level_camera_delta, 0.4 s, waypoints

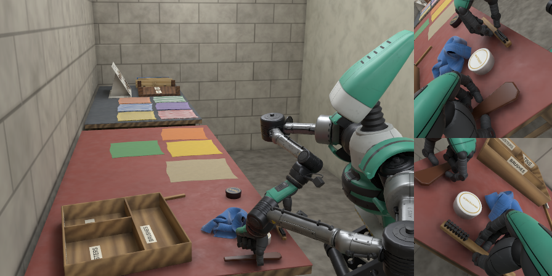R 220 618 1167, -1 100 0, -98 -1 -20, 10, tips 16 33 124, 21 58 126, 4 57 125, -13 56 122, -28 53 109. L 136 638 995, -1 100 0, 11 0 -99, 12, tips 18 -28 106, 18 -66 108, 6 -45 63, -10 -43 56, -22 -42 51. Base. Camera 641, 0 28 96, 100 0 0

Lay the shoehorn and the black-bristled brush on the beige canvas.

R499481500500500500490t499510498i500495498m500498499r500498500l500501500 L501480500500501500488t500496499i500504498m500500500r500500500l500500500
